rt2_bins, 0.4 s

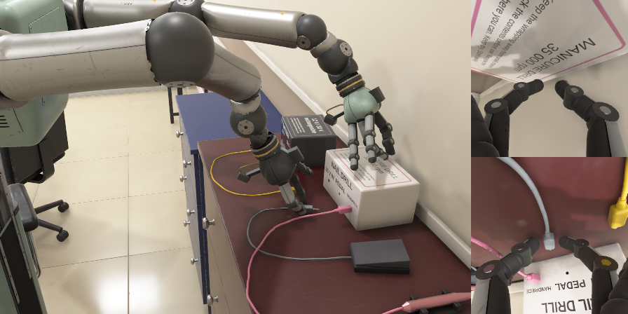R 646 -100 1020, 50 -6 -86, 22 97 6, 23, tips 0 -21 145, 23 102 129, 0 19 147, -23 101 131. L 831 -75 1129, 43 -45 -78, 69 72 -3, 13, tips 0 16 145, 23 -102 130, 0 -15 146, -23 -102 129. Camera 450 -929 1575, 5 89 -46, 100 -7 -2

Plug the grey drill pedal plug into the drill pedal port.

0 128 127 126 128 128 128 209 128 128 128 128 128 128 128 128 128 128 128 128 128 128 128 128 128 128 227 128 128 128 128 128 128 128 128 128 128 128 128
